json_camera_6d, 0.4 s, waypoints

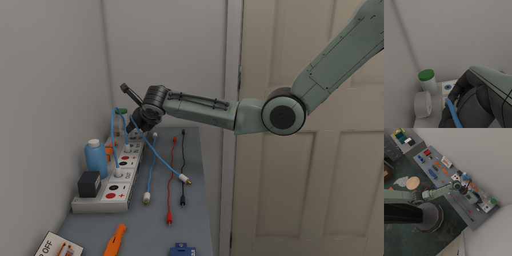R -213 3 1081, -64 59 50, 35 -35 87, 0, tips 23 43 129, 25 64 132, 8 52 89, -13 49 79. Base. Camera 467, 0 -93 -37
{"arm": {"position": [-0.213, 0.003, 1.081], "rotation": [-0.686, -0.728, -0.010, 0.355, -0.347, 0.868], "gripper": 0.000, "thumb": [0.023, 0.043, 0.129], "index": [0.025, 0.064, 0.132], "middle": [0.008, 0.052, 0.089], "ring": [-0.013, 0.049, 0.079]}, "base": [0.000, 0.000, 0.000]}

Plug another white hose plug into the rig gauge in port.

{"arm": {"position": [-0.214, 0.006, 1.082], "rotation": [-0.686, -0.728, -0.010, 0.355, -0.346, 0.868], "gripper": 0.000, "thumb": [0.024, 0.055, 0.123], "index": [0.028, 0.053, 0.125], "middle": [0.008, 0.052, 0.082], "ring": [-0.013, 0.049, 0.073]}, "base": [0.000, 0.000, 0.000]}
